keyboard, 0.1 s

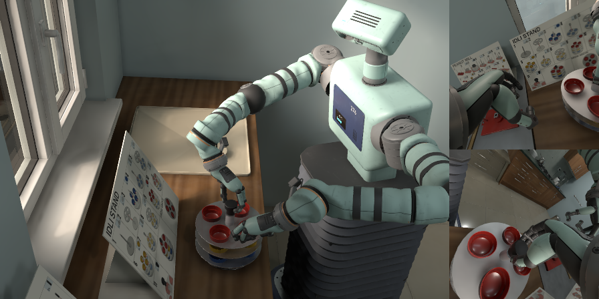R 62 895 1004, 1 100 0, 73 0 -69, 33, tips 13 16 105, 18 61 105, 4 62 105. L 102 838 824, -11 94 33, 96 2 27, 26, tips 13 -13 91, 13 -66 92, 6 -37 63. Base. Camera 1070, 3 58 81, 100 -5 0

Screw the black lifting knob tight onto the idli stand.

R> x16 thumb 0 0 -1 middle -1 3 0 L> x1
